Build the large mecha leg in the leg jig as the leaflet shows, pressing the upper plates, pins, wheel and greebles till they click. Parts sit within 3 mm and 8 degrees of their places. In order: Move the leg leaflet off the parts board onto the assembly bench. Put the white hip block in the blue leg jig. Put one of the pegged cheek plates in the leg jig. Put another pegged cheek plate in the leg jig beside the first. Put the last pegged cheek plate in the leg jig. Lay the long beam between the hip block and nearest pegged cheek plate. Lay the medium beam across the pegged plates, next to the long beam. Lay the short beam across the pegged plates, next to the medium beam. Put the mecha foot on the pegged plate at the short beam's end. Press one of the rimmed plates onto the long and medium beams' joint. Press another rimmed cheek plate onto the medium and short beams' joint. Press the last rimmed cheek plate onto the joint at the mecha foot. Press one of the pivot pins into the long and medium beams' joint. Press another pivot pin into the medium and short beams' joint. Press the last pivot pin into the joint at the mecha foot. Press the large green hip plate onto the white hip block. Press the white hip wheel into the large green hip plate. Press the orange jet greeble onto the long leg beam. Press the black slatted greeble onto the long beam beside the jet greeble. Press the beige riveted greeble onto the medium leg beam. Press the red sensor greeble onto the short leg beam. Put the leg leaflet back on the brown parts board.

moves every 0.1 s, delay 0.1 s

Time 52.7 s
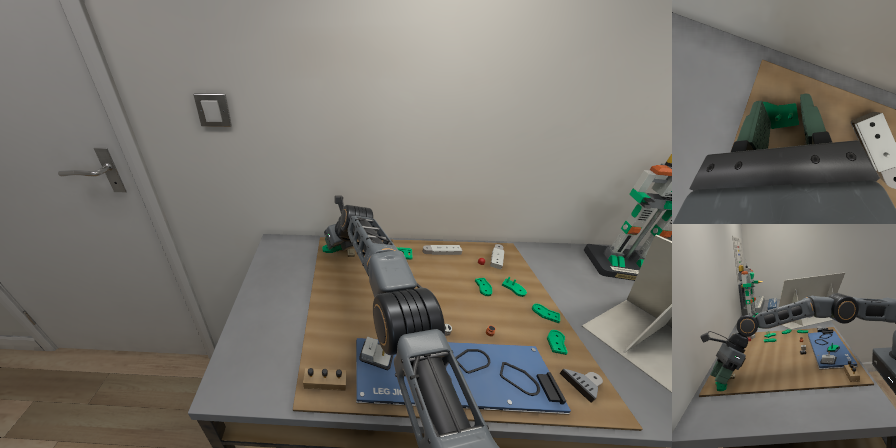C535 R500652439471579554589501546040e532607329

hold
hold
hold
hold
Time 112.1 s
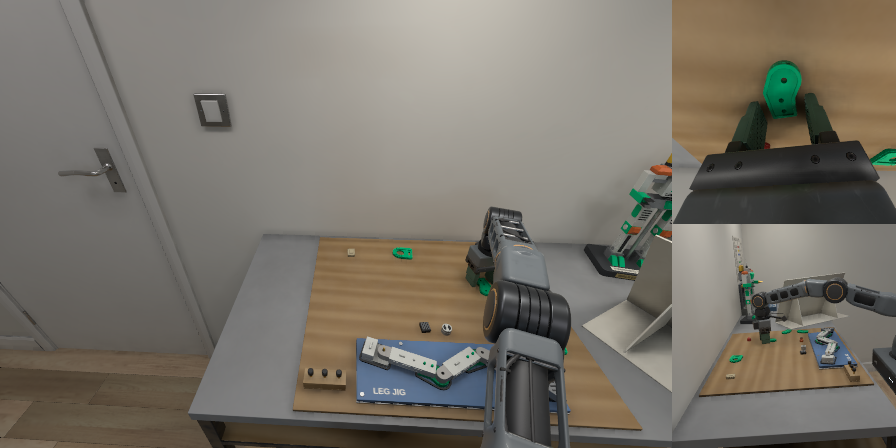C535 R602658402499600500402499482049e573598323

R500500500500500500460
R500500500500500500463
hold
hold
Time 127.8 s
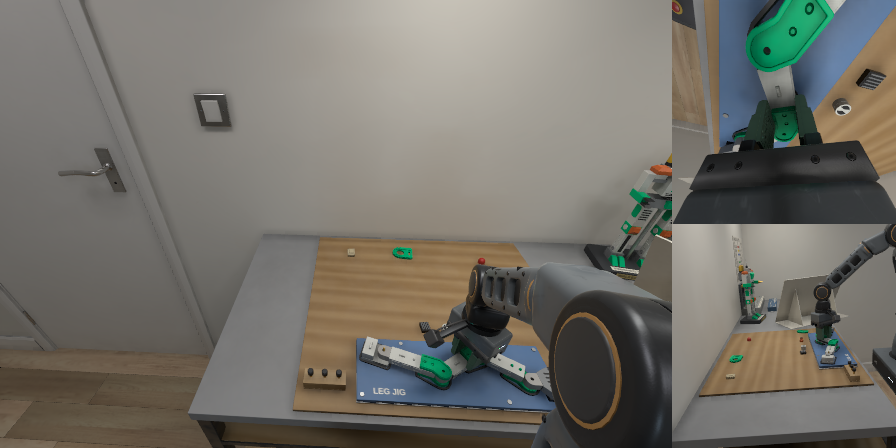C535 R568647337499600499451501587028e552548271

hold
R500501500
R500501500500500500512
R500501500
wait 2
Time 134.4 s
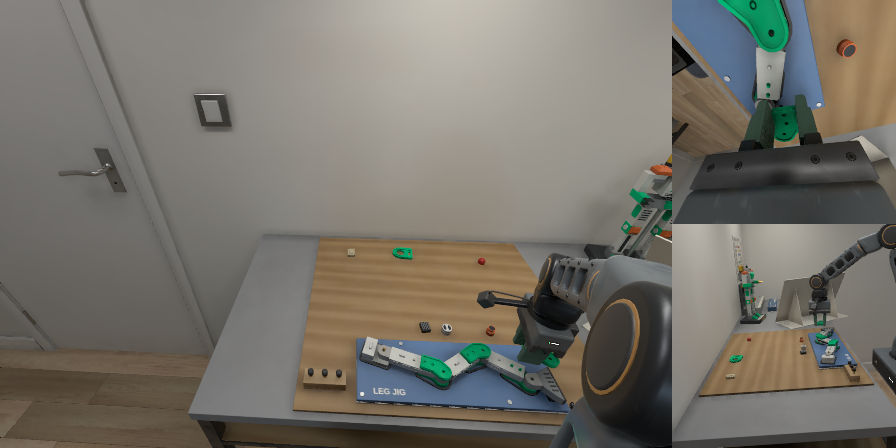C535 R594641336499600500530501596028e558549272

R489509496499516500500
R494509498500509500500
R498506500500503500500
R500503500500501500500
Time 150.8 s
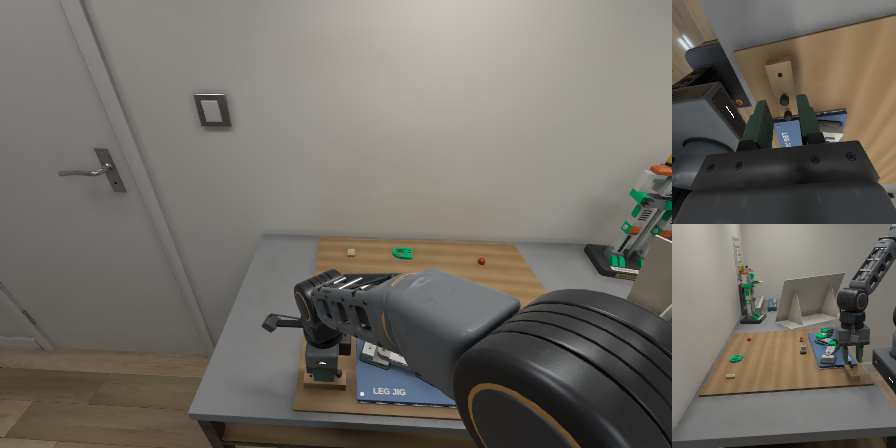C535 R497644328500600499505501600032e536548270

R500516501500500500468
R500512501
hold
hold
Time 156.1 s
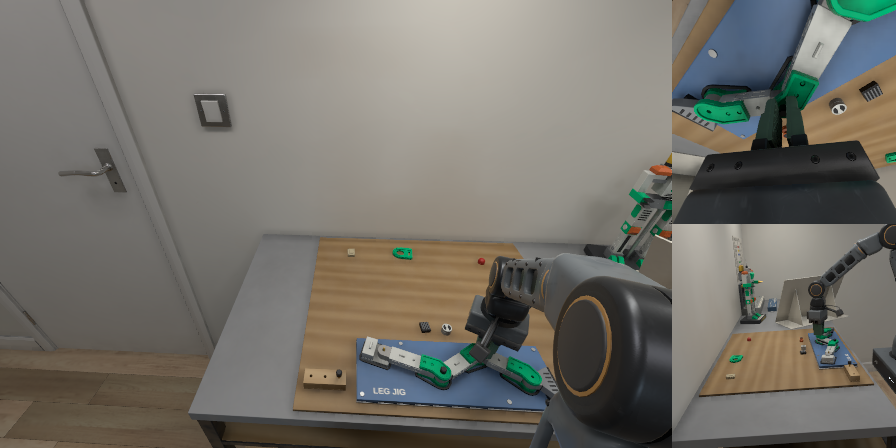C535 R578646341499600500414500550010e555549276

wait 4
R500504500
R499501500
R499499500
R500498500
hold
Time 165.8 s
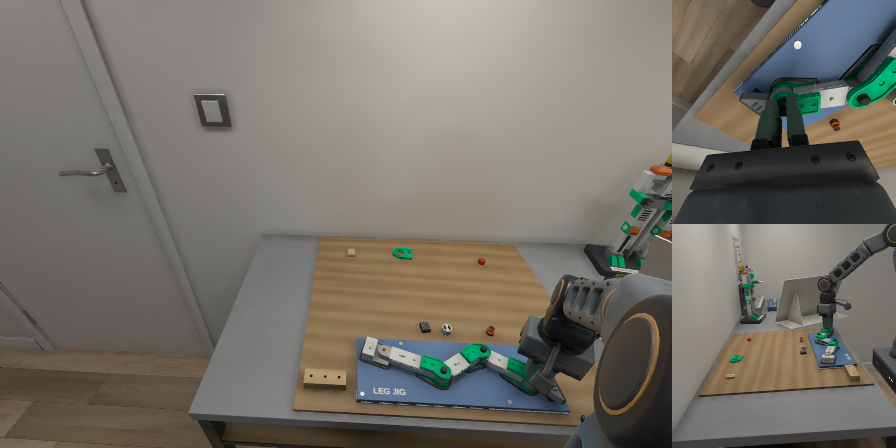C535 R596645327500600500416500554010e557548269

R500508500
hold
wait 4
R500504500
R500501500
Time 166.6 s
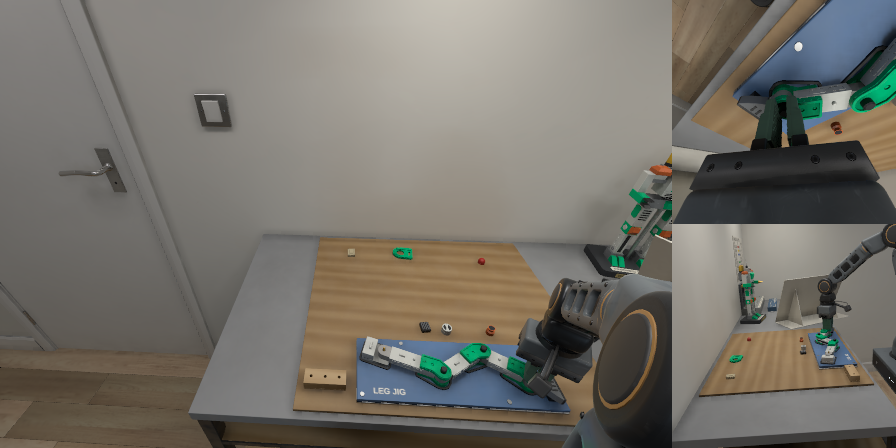C535 R596646327500600500416500554010e558548270

R500499500
R500498500
hold
hold
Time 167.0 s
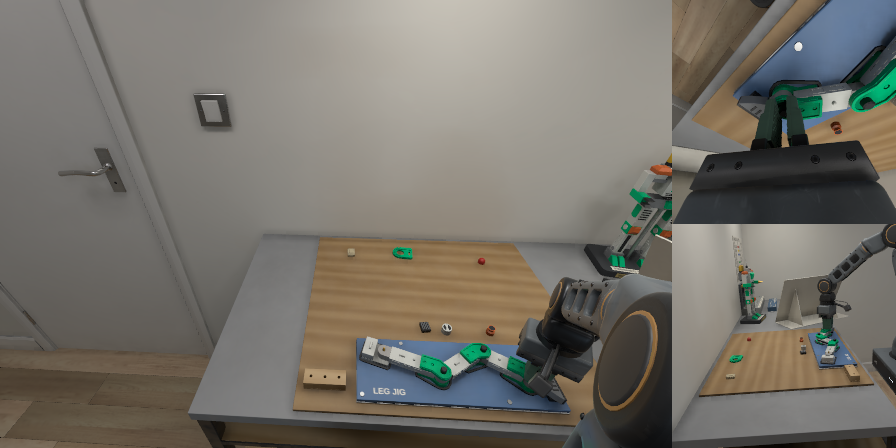C535 R596646327499600500416500554010e557548269

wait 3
R500500500
R500501500500500500513
R500502500
hold
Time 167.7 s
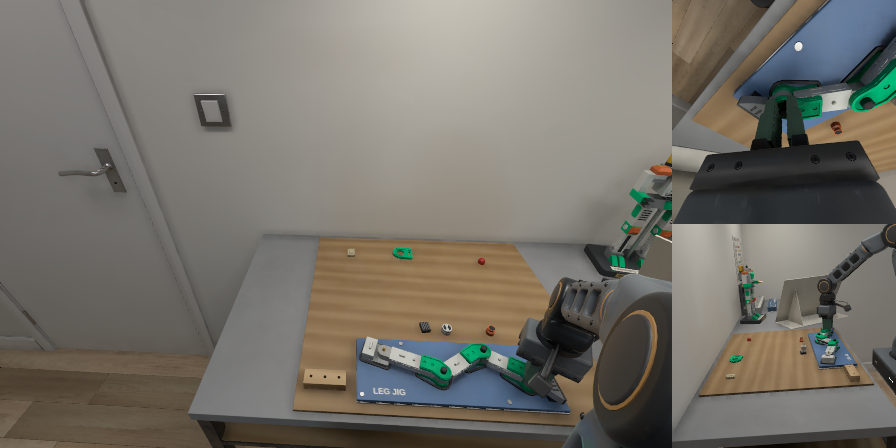C535 R596646327500600500416500554010e558548269

hold
hold
hold
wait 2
R499491500
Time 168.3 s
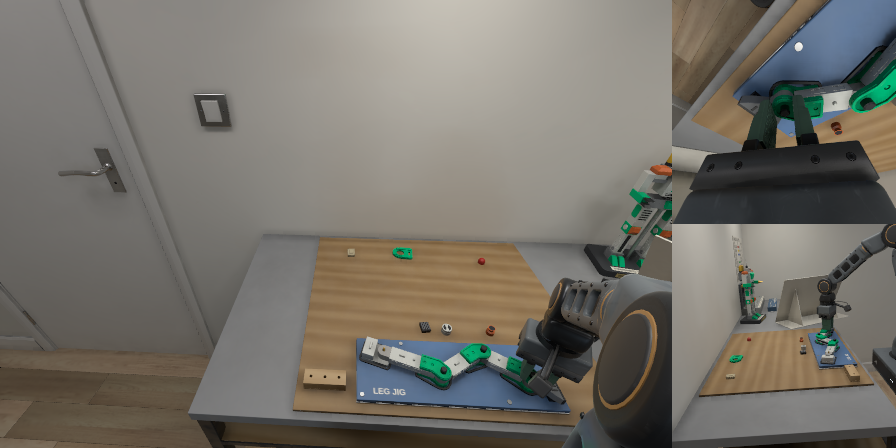C535 R596646327500600500416500554023e558548270

R498482504500499500540
R492479519502498500540
R486482536504496499540
R481490547505494499540
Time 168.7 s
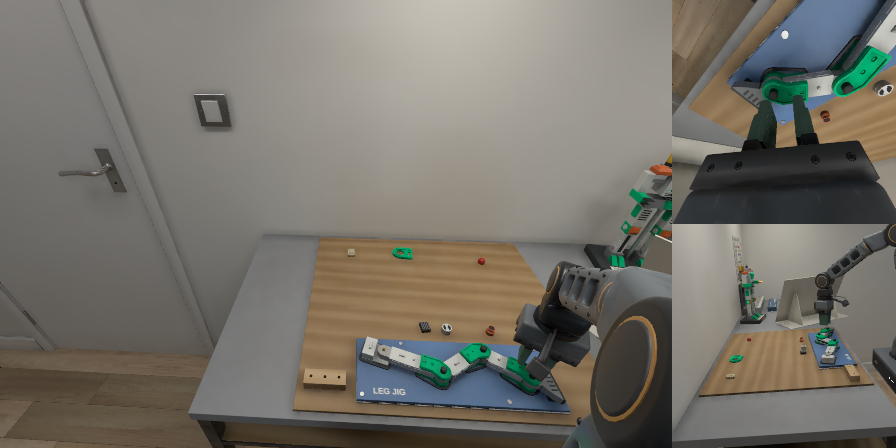C535 R594639333500600502414499552027e556547268

R479497552506494499540
R479501554506494499540
R479501553506494499500
R479501554507494499500
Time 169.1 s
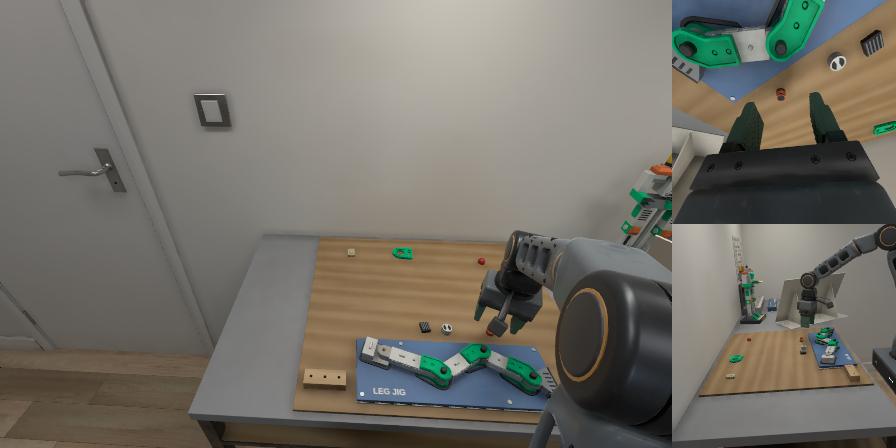C535 R586637352501600509410497544058e557550277

R479501554507494498500
R479501554506494498500
R479501554506494498500
R479501553507494498500
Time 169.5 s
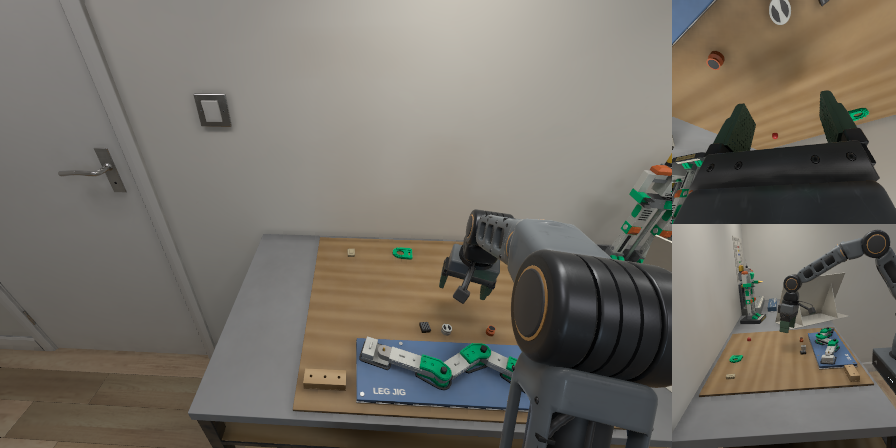C535 R575637378502598519406496535080e556555291

R479501553507494498500
R480501553506494498500
R480501553506494497500
R479501553507494497500
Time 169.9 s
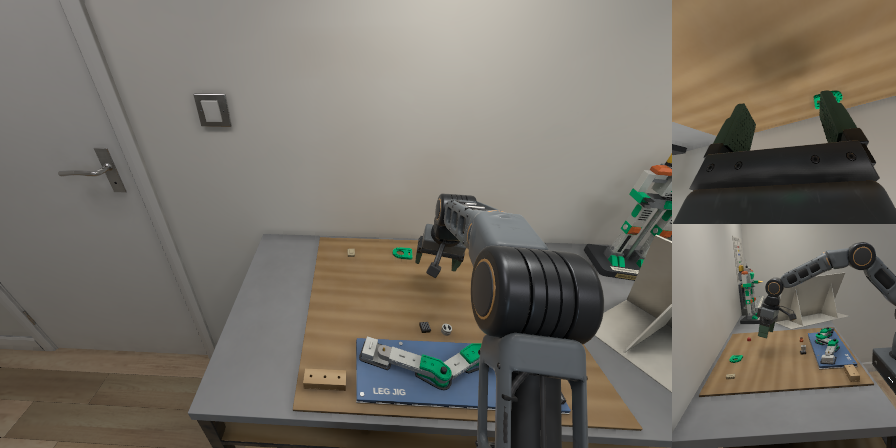C535 R567637399503596526404496527080e554565305

R479501553507494497500
R481503551506495497500
R483505547505495497500
R486514536504496498500
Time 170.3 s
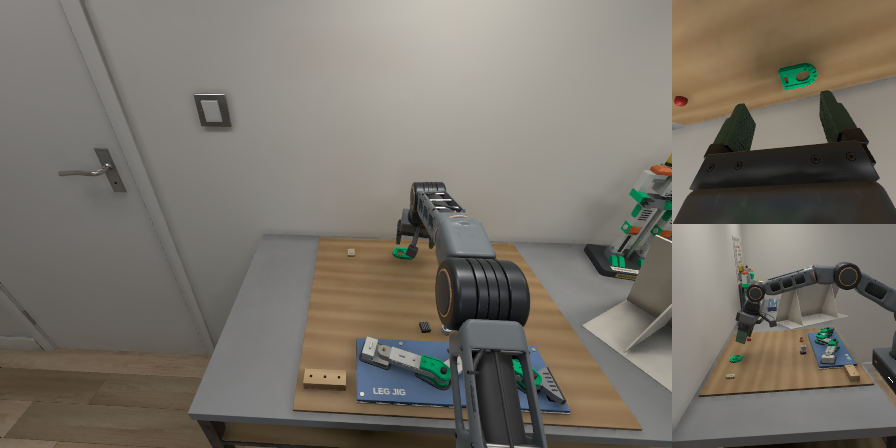C535 R556638424505593536402499517080e551581320

R492525523503498499500
R497527512503499499500
R499524505
R500516501
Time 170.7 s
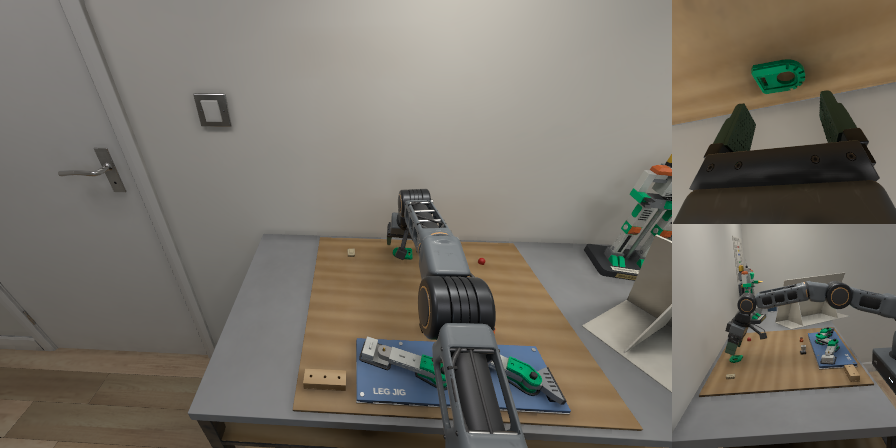C535 R553648432506592539401500514080e549598328

R501510501
hold
R500500500
hold
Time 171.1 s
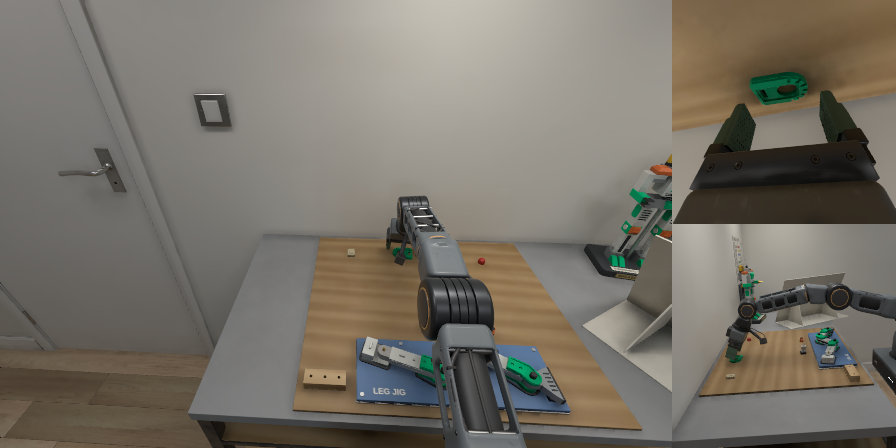C535 R553651433506592540401500514080e549599328

hold
hold
R501505501
R501509503
R501511503
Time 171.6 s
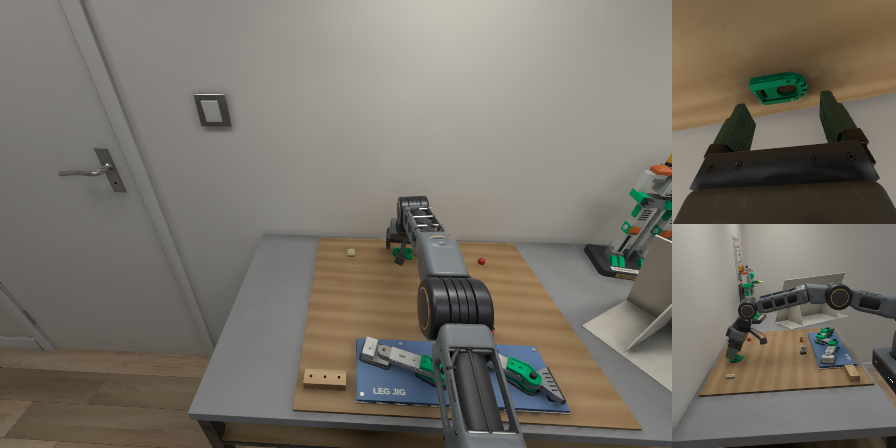C535 R553652433506592540401500514080e549600329

R500510501
R500506500
hold
hold
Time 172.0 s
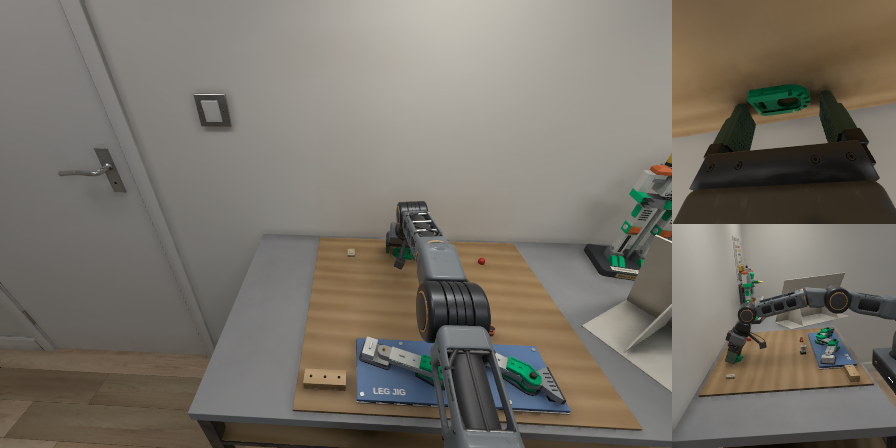C535 R553656434506592540401500514080e549602329

R500501500499500500460
R500501500499500500460
R500500500500500500460
hold
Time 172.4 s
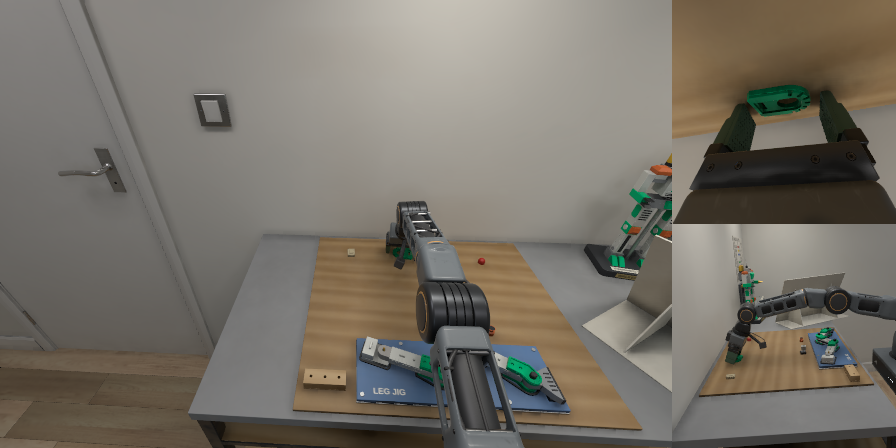C535 R553656434505592539401500514080e549603330

hold
R500500500500500500460
R501500500500500500460
R501500500500500500490
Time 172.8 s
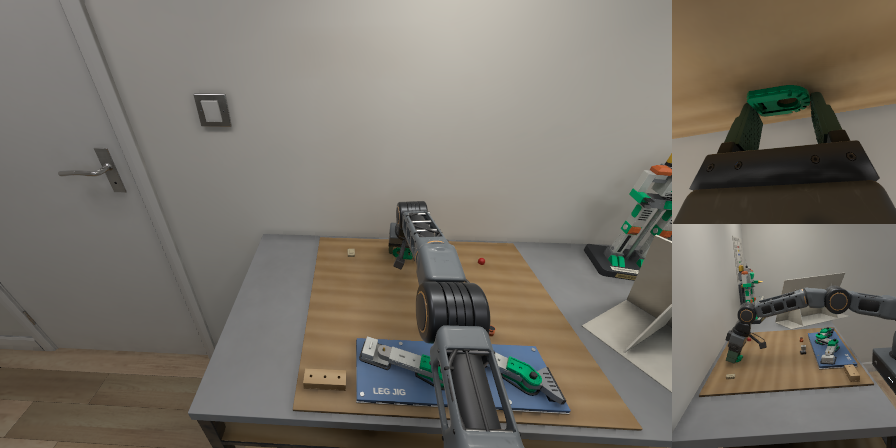C535 R553656433505592539401500514060e549603330

R500500500500500500490
R500500500500500500490
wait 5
R498491496500497500500
R495484490499493500500
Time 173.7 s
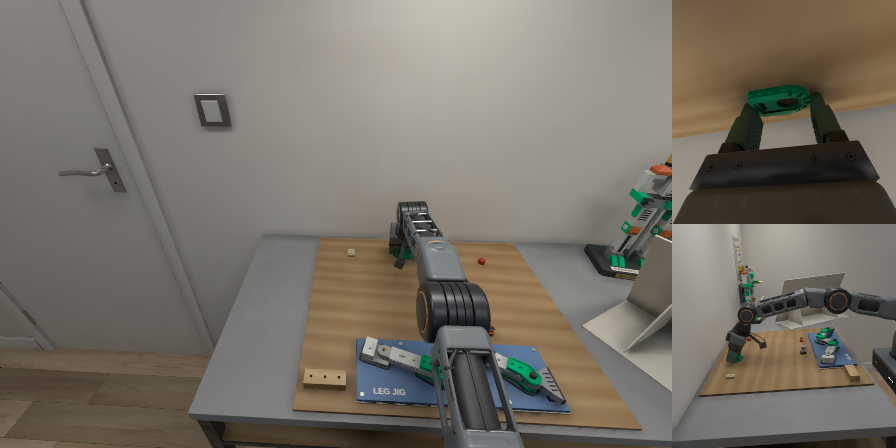C535 R553656433505592539401500514060e549603329

R490485479498486500500
R486493468497479500500
R483495460498474500500
R480498453499469500500
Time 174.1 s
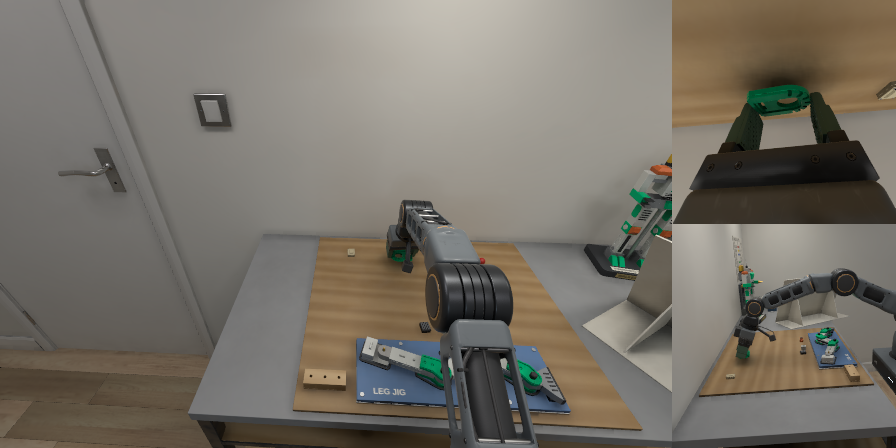C535 R549651424498593538400500494060e549587323

R477503448499465501500
R478507448500466502500
R482511458502472502500
R490513477501484501500
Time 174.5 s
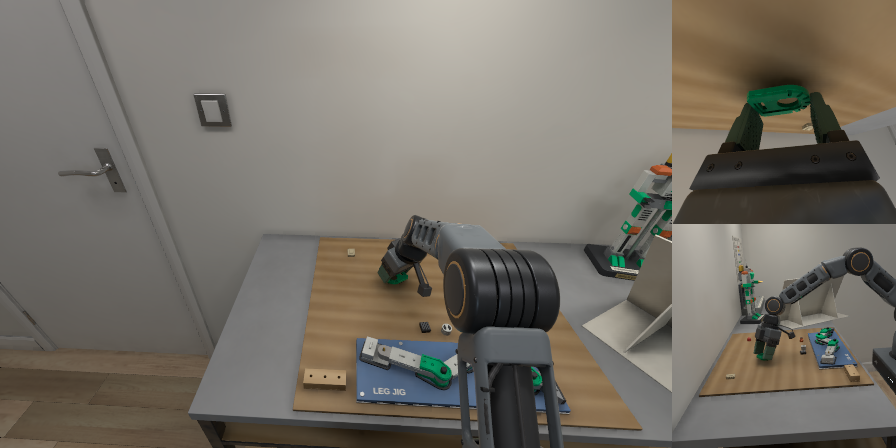C535 R539652400477592532418499443060e549569310

R496511493500494500515
R499507499
hold
hold
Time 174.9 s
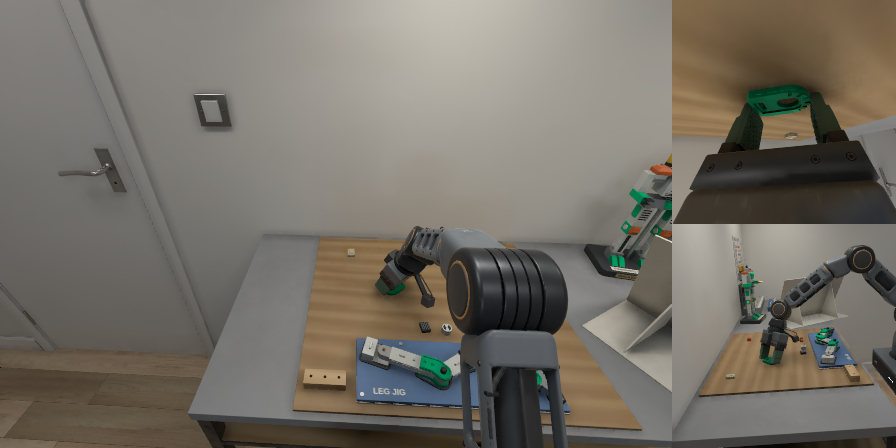C535 R537656397474592530424500435061e549567308

hold
hold
hold
hold
R500492500
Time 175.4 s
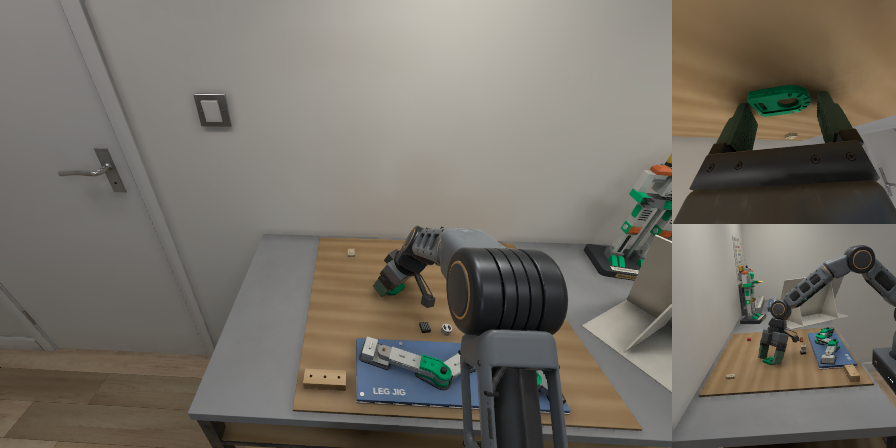C535 R537656397474592530424499435075e549568308

R500484500499503500493
R501479501494513502500
R502482501489523503500
R503490500487530503500
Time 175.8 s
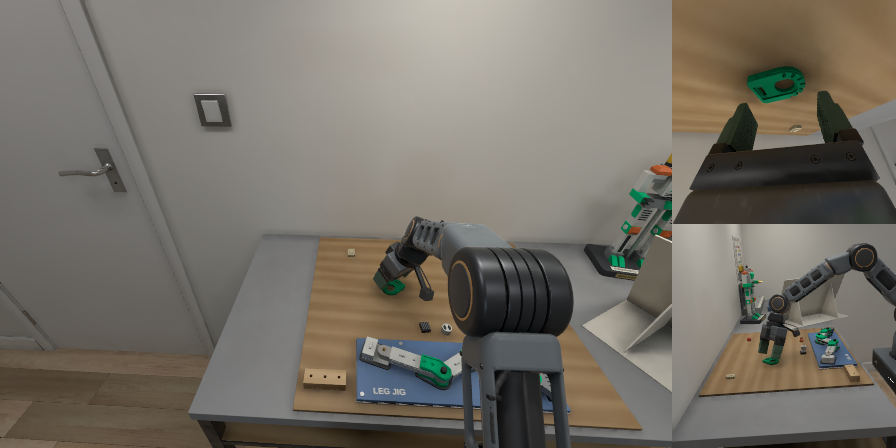C535 R538649397476593527416494447074e549566307

R504498500486532503500
R504501501487533502500
R503502500487534500500
R503501499488534500500
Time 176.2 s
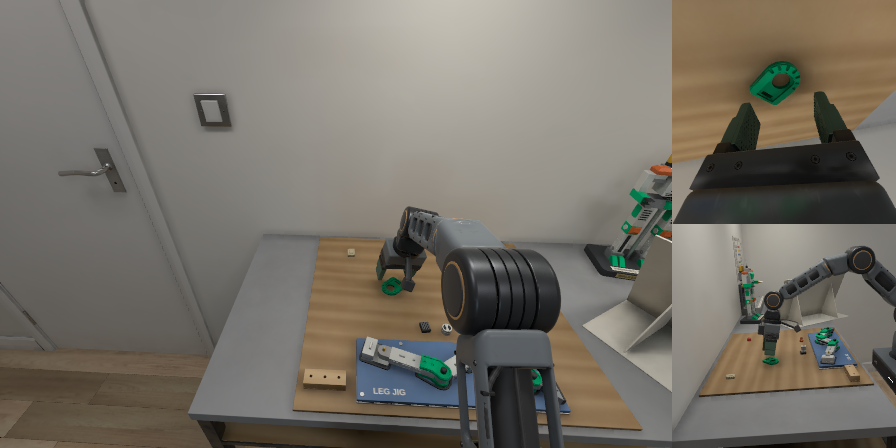C535 R539648397483597519402485488068e548568309

R503501500489534499500
R503501500490534498500
R503502500491533497500
R503502500493529497500
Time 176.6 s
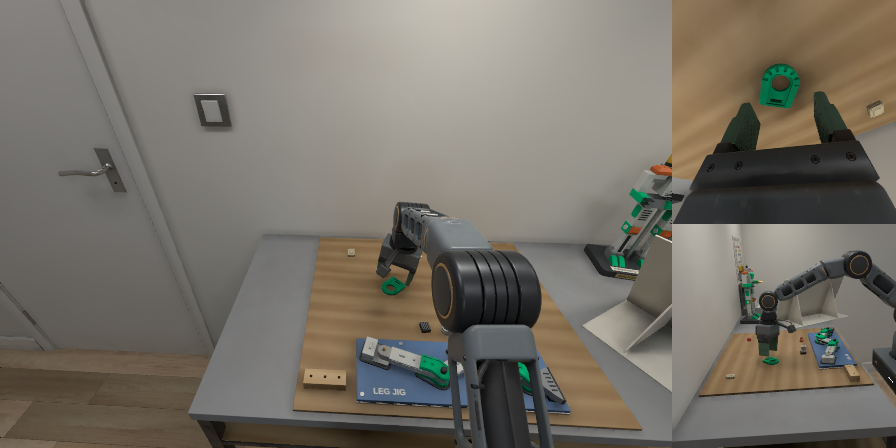C535 R541648396493600506412491547068e546572312

R502504500495524497500
R502507500496518497500
R501510500497513498500
R500508500498507499500
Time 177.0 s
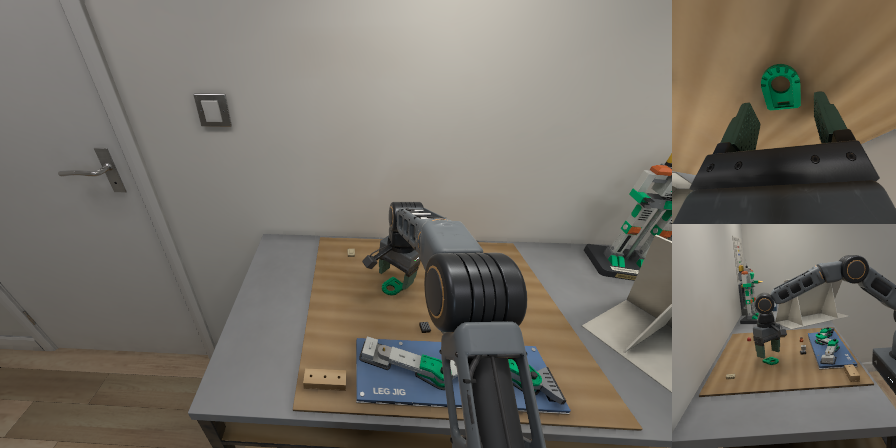C535 R542651396499600500432500573068e545575316

R500505500
hold
hold
R500500500
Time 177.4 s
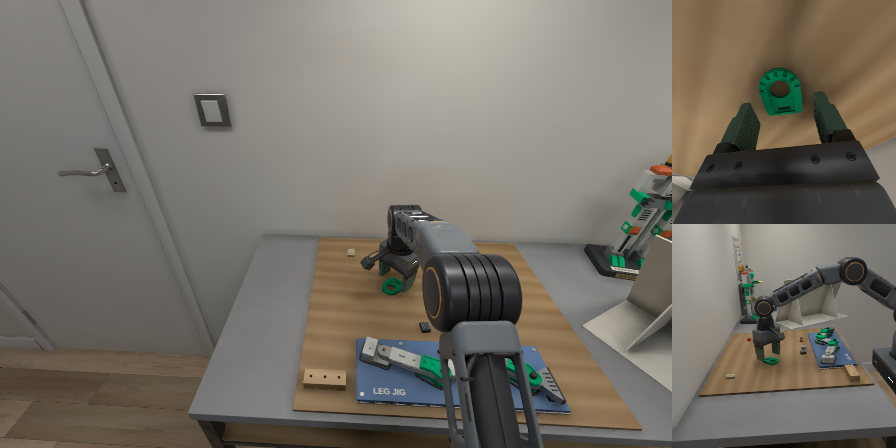C535 R542653396500600499435501576068e545577317

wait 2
R501504499500501500500
R501508499
R501511499
R500510499
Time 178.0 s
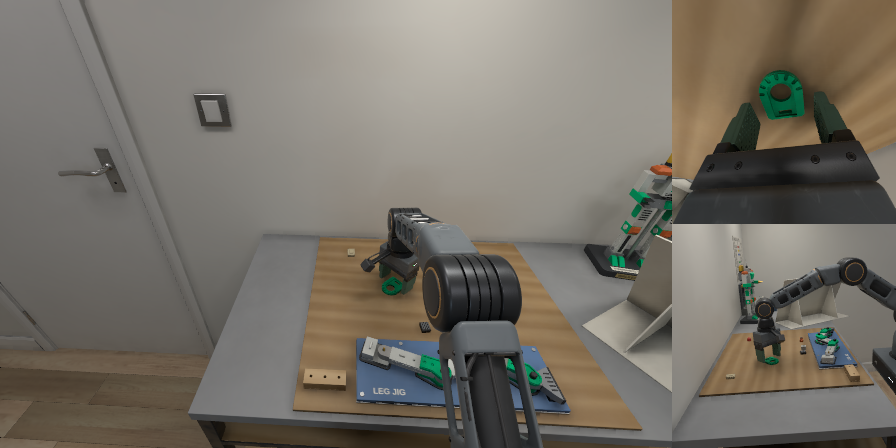C535 R542655396500600499436501577068e545577317

R500507500
hold
R500500500
R500500499500500500460
R500500500500500500460
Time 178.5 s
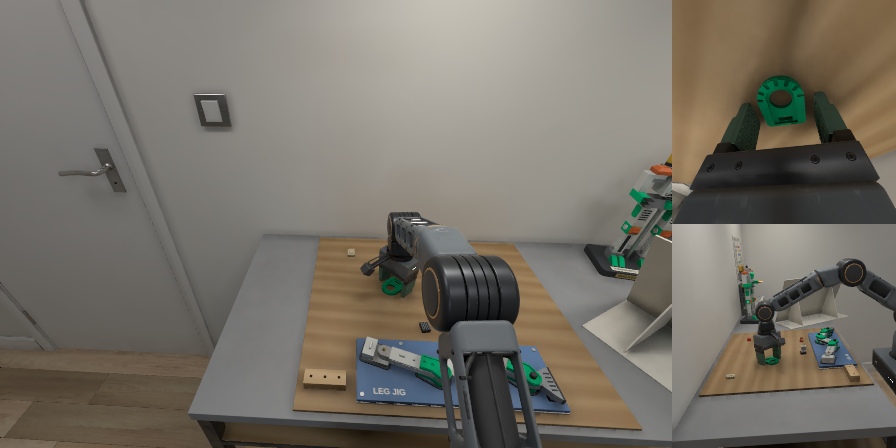C535 R542657396500600499436501577068e545578318

R500500500500500500460
R500500500500500500460
R500500500500500500460
R500500500500500500460
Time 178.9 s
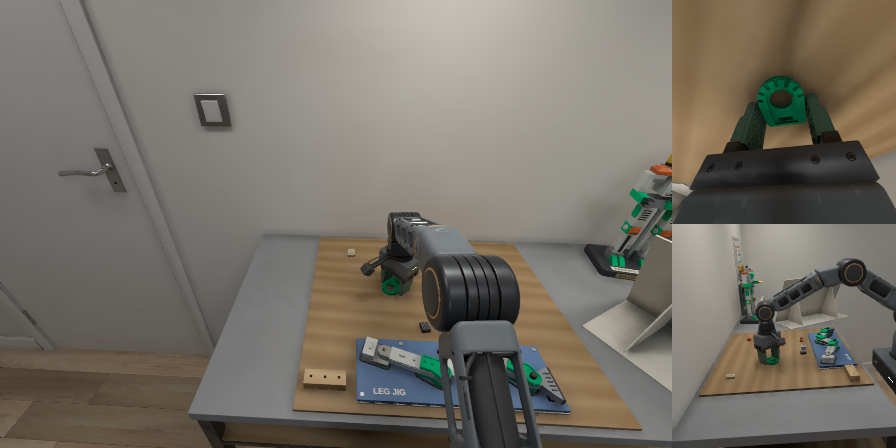C535 R542657396500600499436501577048e545578318

R500500500500500500490
R500500500500500500490
R500500500500500500490
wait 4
R500491500
R500479499
R499464496500496500500
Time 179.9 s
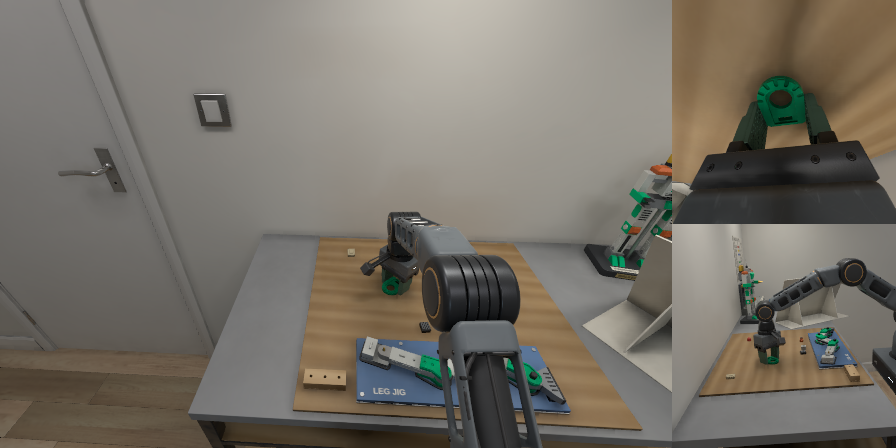C535 R542656396500600499436501577047e545578317

R497457492500490500500
R493468482500479500500
R489486472500469500500
R488497467500464500500
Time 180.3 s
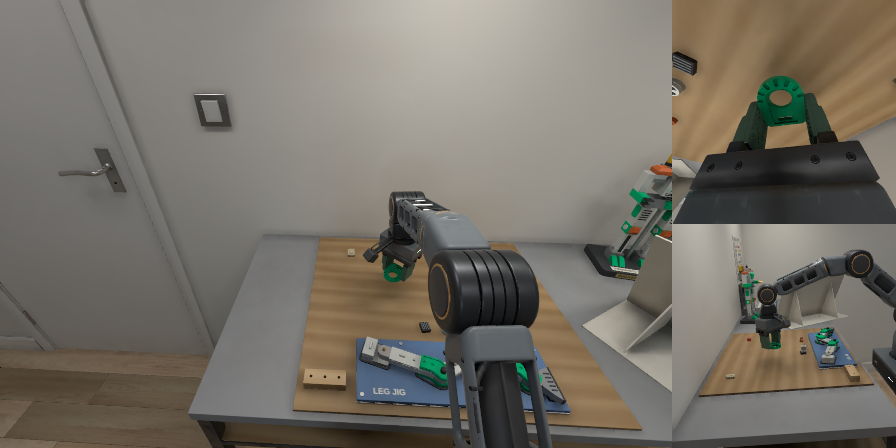C535 R540641392500600499423500564047e545570310

R488500467499463500500
R487501467499462500500
R487501467499463500500
R488500467500463500500
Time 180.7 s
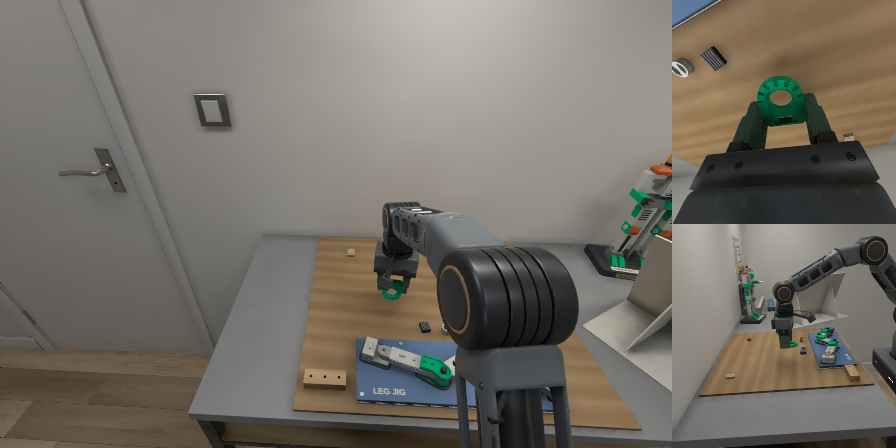C535 R535641377500600499401500513047e543560299

R488500467500463500500
R488500467499463500500
R488500467499463500500
R488500467500463500500
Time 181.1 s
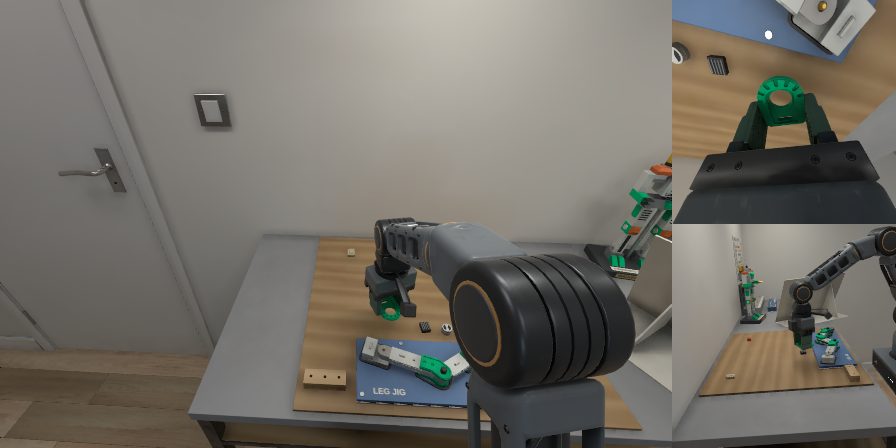C535 R530641364500600500407500464047e542553288

R488501468500465500500
R489501472499469500500
R491502477499473500500
R493504481499478500500
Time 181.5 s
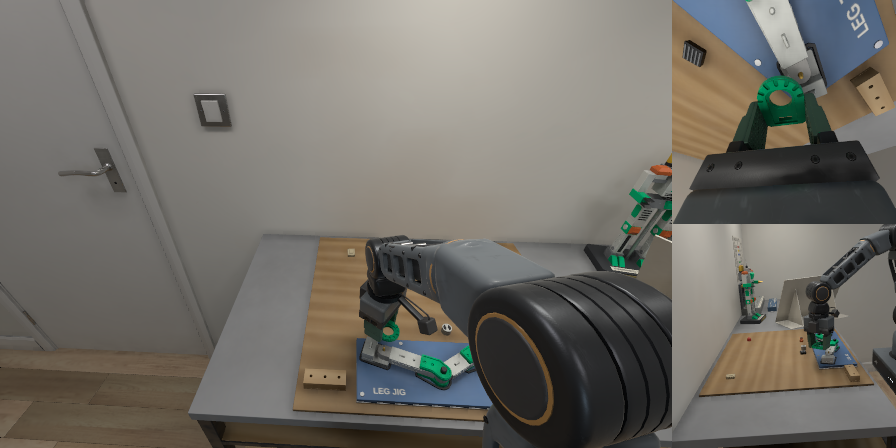C535 R525641348500600500443500418047e542549277

R495507486500485500500
R497507493500492500500
R499505497500497500500
hold
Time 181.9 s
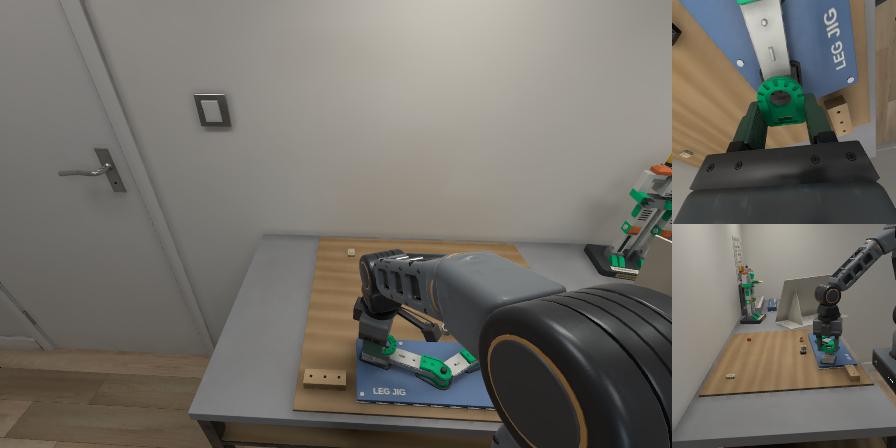C535 R523644342500600500465500406047e542548274

R500500500500500500500
hold
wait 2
R500503501
R501506502500499501500
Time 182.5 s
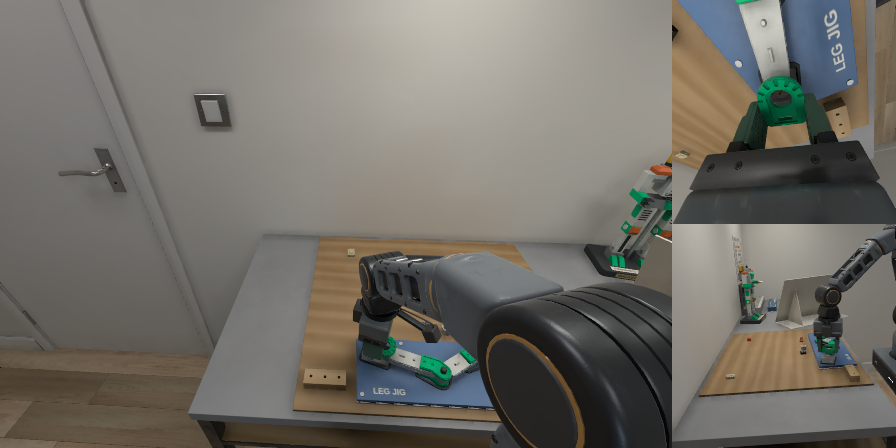C535 R523644342500600500466500406047e542548274

R501507501
R500506500
R499505500
R500504500
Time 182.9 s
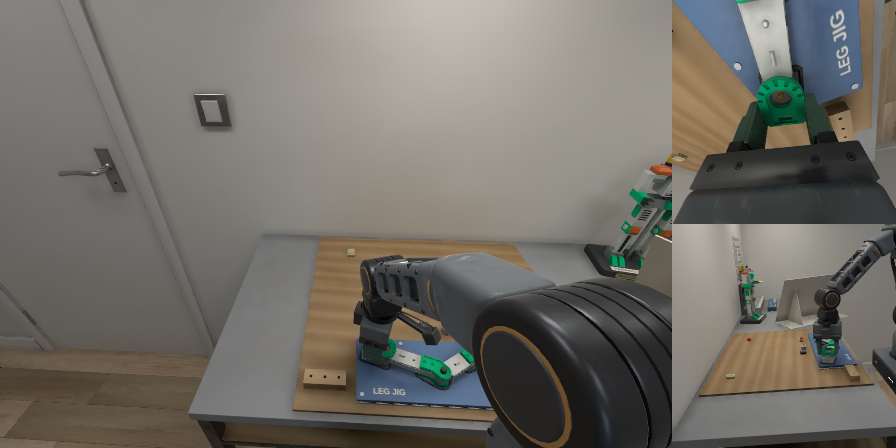C535 R523647342499600500466499406047e541549276

hold
hold
hold
R500503500
R500506500
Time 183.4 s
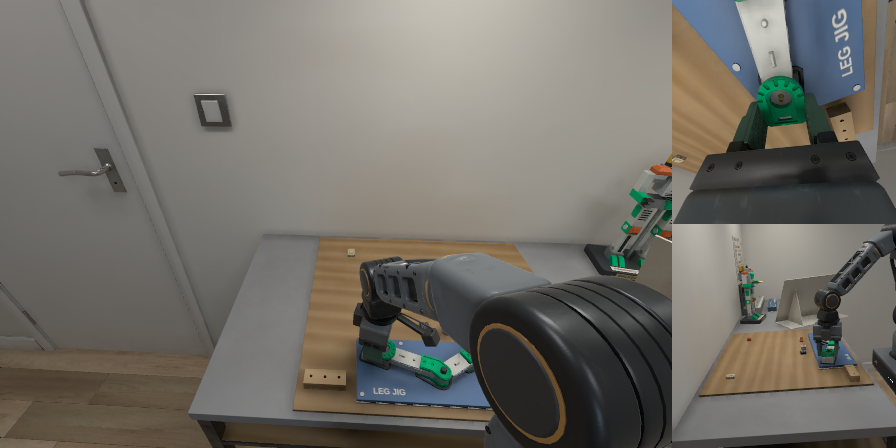C535 R523648342500600500466500406047e541549276

R500508500
R500511500
hold
hold
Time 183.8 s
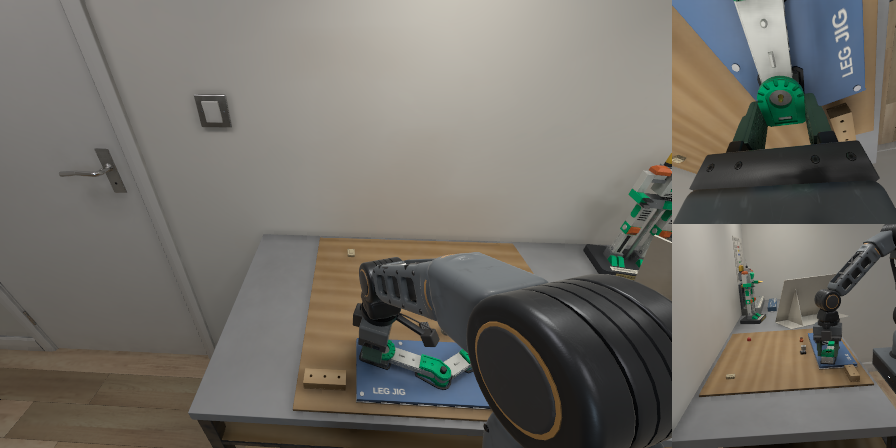C535 R523648343500600500466500406047e541549277

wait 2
R500507500
R500505500
R500502500500500500500
R500499500
R500498500
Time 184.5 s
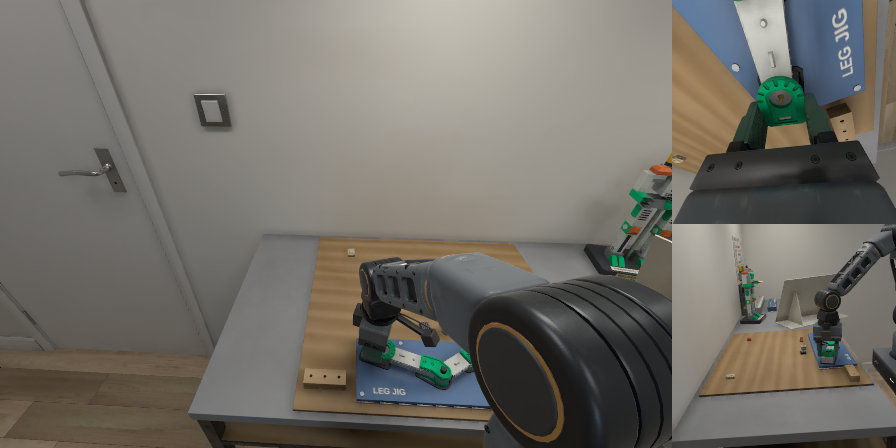C535 R523648342500600500466500406047e541549276

hold
R500498500
hold
hold
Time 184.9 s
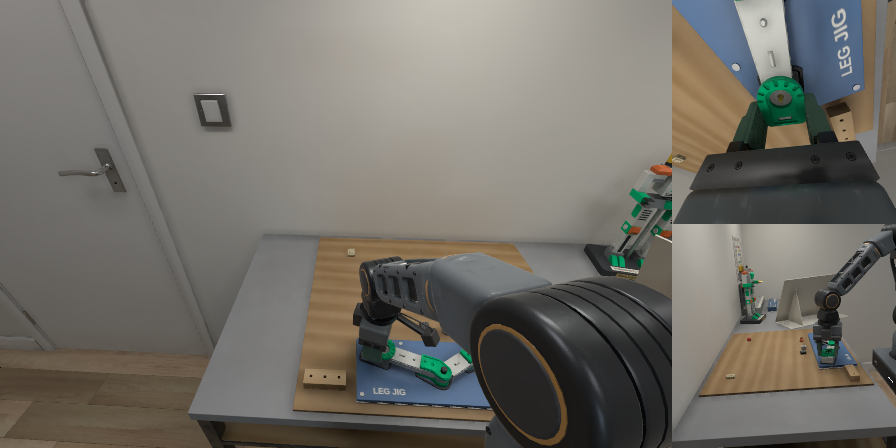C535 R523648342500600500466500406047e541549276

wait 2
R501501500
R501502500500500500512
hold
R500501500
hold
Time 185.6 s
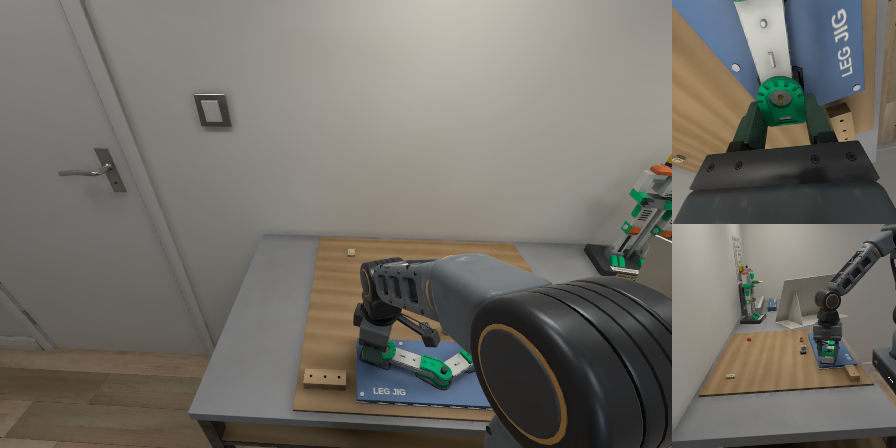C535 R523648342499600500466500406047e541549276

hold
hold
R502490501500501500500
R506481502500503500477
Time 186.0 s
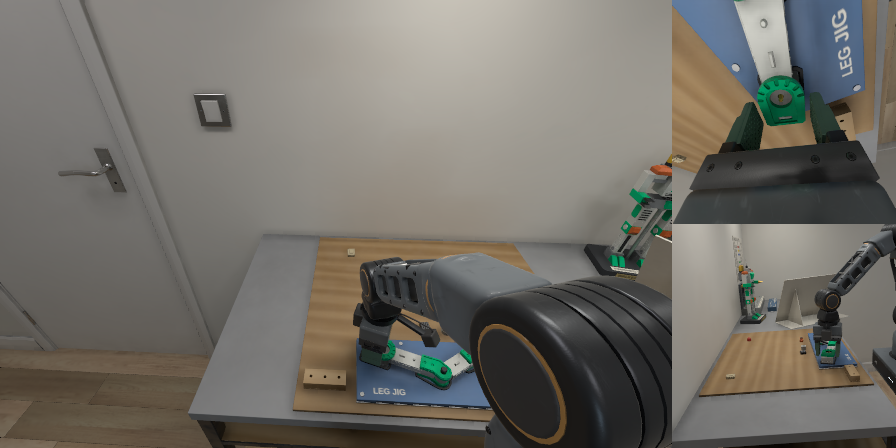C535 R523647342499600500466500406059e541549276

R523482508500513500500
R542487516500525500500
R552494520499530500500
R554500520499531499500
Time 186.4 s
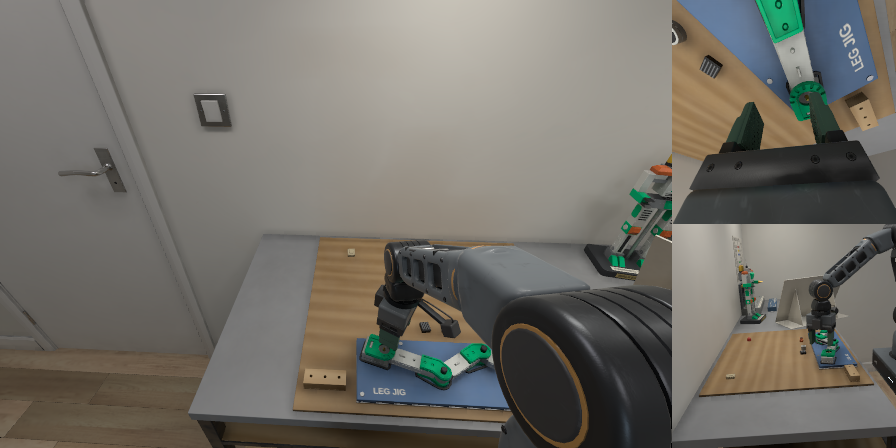C535 R535640347499600500443499418054e544548274

R555502520500532499500
R553503519500531499500
R547508517500527499500
R537515514500522499500
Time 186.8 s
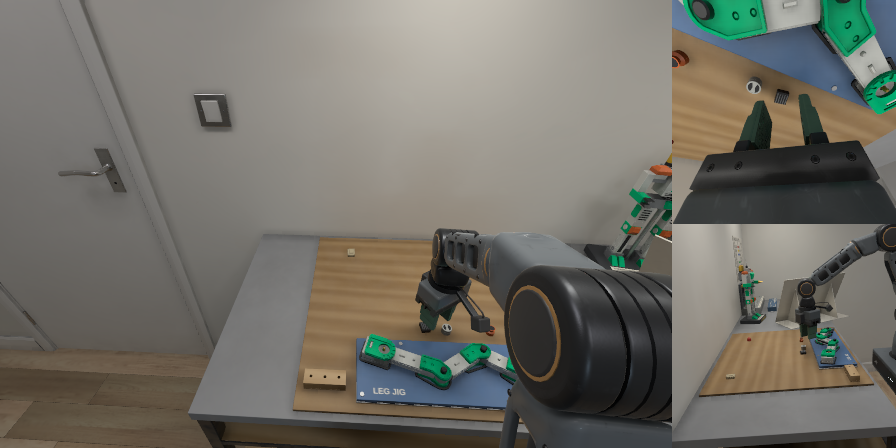C535 R558641356499600499412499452036e550551282

R522520508500513499500
R508521503
R501516500501501500500
R500508500
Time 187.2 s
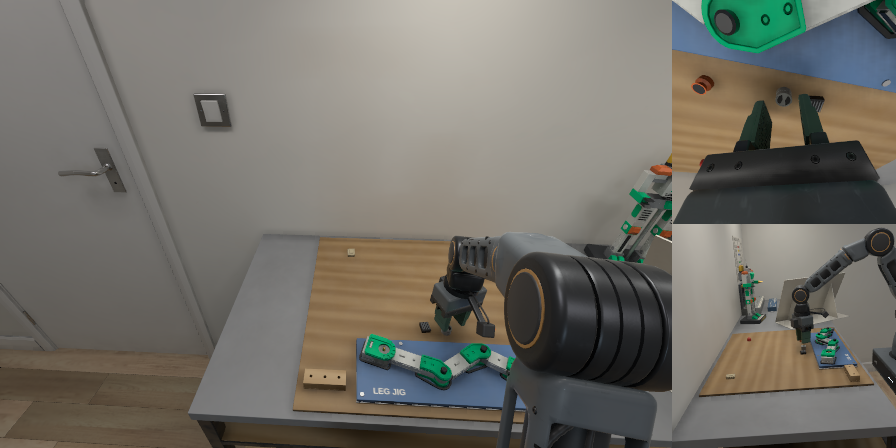C535 R566649359500600499406499467036e554554289

R500503500
hold
hold
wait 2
R499509501
